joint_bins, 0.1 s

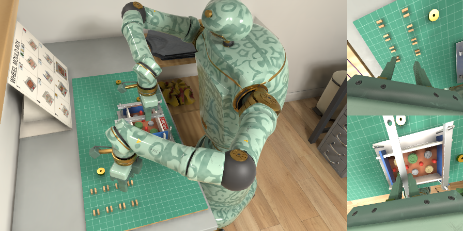R joints 126 6 -100 102 138 -95 120, 423 38 111, 0 -1 -100, 1 -100 1, 15. L joints 126 51 -111 99 133 -101 43, 544 284 94, 0 0 -100, -55 -83 0, 44. Torso joints 202. Base. Camera 598 775 867, -25 -67 -70, -95 29 6

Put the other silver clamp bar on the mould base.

129 119 128 124 128 130 132 0 128 128 128 128 128 128 128 102 128 128 128 128
